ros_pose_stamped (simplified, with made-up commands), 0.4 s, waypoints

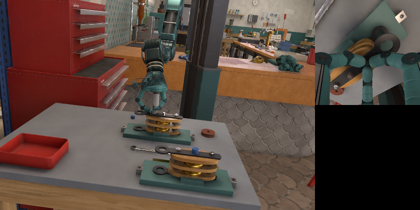R 289 444 938, 1 0 -100, -7 -100 0, 10, tips 0 -14 135, 11 6 135, -12 7 135. Base. Camera 544 1287 1277, -29 -90 -33, -96 28 10
pose: {position: {x: 0.2886, y: 0.4443, z: 0.9385}, orientation: {x: 0.999, y: -0.033, z: 0.003, w: 0.002}}
gripper: {position: 0.0099}
thumb: {thumb_x: 0.0000, thumb_y: -0.0135, thumb_z: 0.1352}
index: {index_x: 0.0109, index_y: 0.0063, index_z: 0.1352}
middle: {middle_x: -0.0119, middle_y: 0.0069, middle_z: 0.1353}
base: {forward: 0.0000, left: 0.0000, turn_left: 0.000}

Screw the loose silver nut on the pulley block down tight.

pose: {position: {x: 0.2886, y: 0.4452, z: 0.9387}, orientation: {x: 0.911, y: 0.412, z: 0.000, w: 0.000}}
gripper: {position: 0.0174}
thumb: {thumb_x: 0.0000, thumb_y: -0.0173, thumb_z: 0.1362}
index: {index_x: 0.0143, index_y: 0.0085, index_z: 0.1356}
middle: {middle_x: -0.0149, middle_y: 0.0084, middle_z: 0.1363}
